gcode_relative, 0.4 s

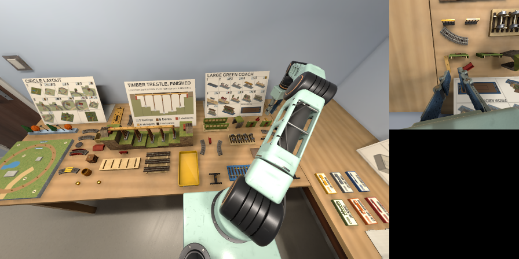R 578 -400 99, -2 -1 -100, -23 97 0, 24. Base. Camera -5 130 699, 61 -4 -79, -6 -100 0

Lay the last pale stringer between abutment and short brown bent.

G91 G1 X-0.2 Y-22.3 Z-35.0 A-0.1 B0.1 C-3.5 S24.4
